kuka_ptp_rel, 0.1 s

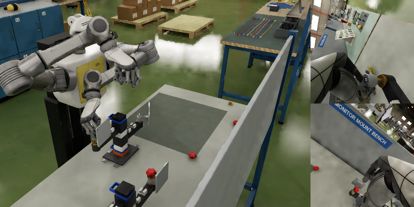R joints 110 83 -66 118 95 -90 61, 564 -278 445, 0 -1 -100, 100 0 0, 22, tips 15 24 122, 17 78 123, 7 47 80, -11 43 71. L joints 113 5 -81 98 57 -59 37, 469 -361 226, 52 4 -86, -8 100 0, 3, tips 17 -38 133, 17 -66 135, 7 -49 67, -11 -47 60. Torso joints 617. Base. Camera 1164 -1092 940, -44 75 -50, 86 51 1

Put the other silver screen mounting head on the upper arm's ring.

R: GRIP(22.0)
L: PTP_REL {A1 -0.52, A2 -0.25, A3 -0.44, A4 0.10, A5 -0.79, A6 0.05, A7 0.42}
L: GRIP(0.0)
